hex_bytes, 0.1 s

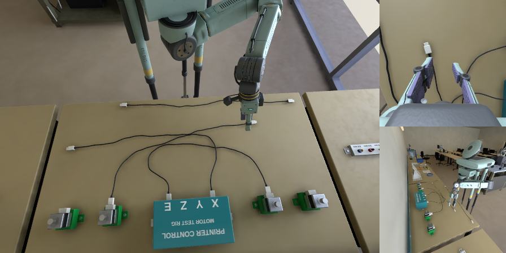R 237 642 314, 22 95 -22, -8 -21 -97, 44. Base. Camera 711, 1 91 41, 100 -1 0

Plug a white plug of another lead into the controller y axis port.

84D78981581280B754A21800800800
